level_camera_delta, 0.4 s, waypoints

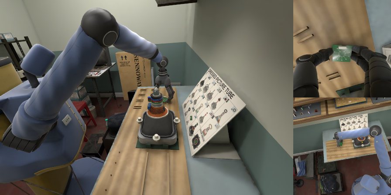R 84 489 876, 1 100 -1, 82 -1 -58, 52, tips 0 -38 176, 15 37 178, -15 37 178. Base. Camera 522, -4 48 88, 100 8 0

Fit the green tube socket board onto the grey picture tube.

R494449489501522499485t500516496i500487497m500487498 B500500500
